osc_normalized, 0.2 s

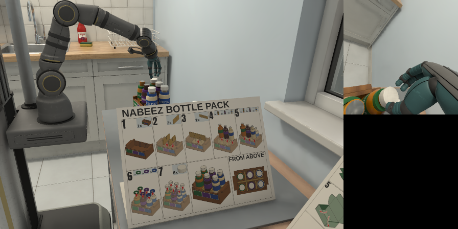R 500 137 192, 0 0 -100, 65 76 0, 33, tips 13 16 105, 18 62 106, 3 62 105. Base. Camera 240 -1138 540, 25 89 -39, 97 -26 2

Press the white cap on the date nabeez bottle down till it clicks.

[-0.004, -0.001, -0.007, 0.000, 0.000, 0.000, 0.46, 0.000, -0.026, 0.001, 0.000, 0.015, 0.001, 0.000, 0.025, 0.007, 0.000, 0.000, 0.000]
